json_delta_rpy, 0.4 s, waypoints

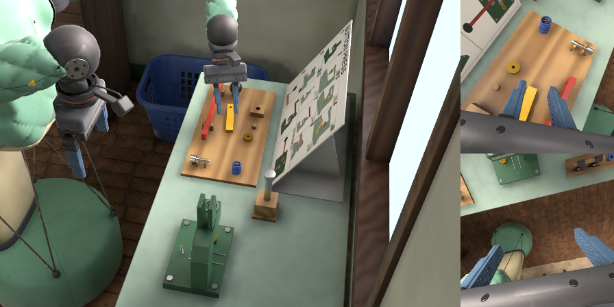R 504 -465 373, 0 0 -100, 0 -100 0, 110. L 671 10 85, 19 -55 -82, -95 -31 -2, 34. Base. Camera 870 -1139 1122, -11 69 -72, 98 19 3

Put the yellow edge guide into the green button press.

{"right": {"position": {"x": 0.4, "y": -0.9, "z": -1.5}, "rotation": {"roll": -0.1, "pitch": 0.1, "yaw": 0.0}}, "left": {"position": {"x": -2.2, "y": 65.0, "z": -10.1}, "rotation": {"roll": -0.1, "pitch": 1.2, "yaw": -9.5}}, "base": {"forward": 0.0, "left": 0.1, "turn_left": 0.0}}
